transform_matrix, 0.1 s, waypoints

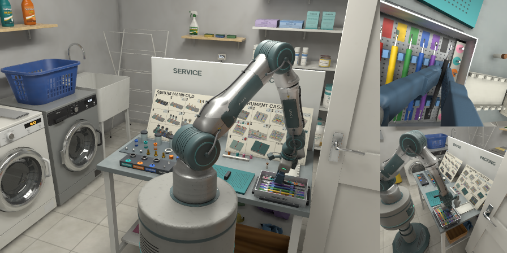R 526 -6 33, 12 29 -95, 87 44 24, 7. Base. Camera -596 -723 786, 59 71 -37, 77 -63 2
matrix: -0.485 0.867 0.119 0.526 0.852 0.437 0.289 -0.006 0.199 0.241 -0.950 0.033; gripper: 0.007
base: 0.000 0.000 0.000

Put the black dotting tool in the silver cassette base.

matrix: -0.485 0.867 0.117 0.527 0.853 0.440 0.280 -0.006 0.192 0.235 -0.953 0.048; gripper: 0.014
